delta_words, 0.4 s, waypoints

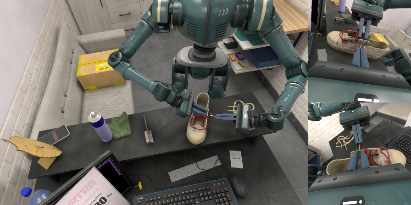R 152 702 479, 84 51 -18, -29 14 -95, 10. L 214 716 459, -90 29 31, 28 -14 95, 1. Base. Camera 785, -7 79 61, 100 9 0

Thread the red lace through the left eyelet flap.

R right 1 down 1 near 1 tipaway 0 L left 8 away 4 tipaway 0 close 1 B500500500
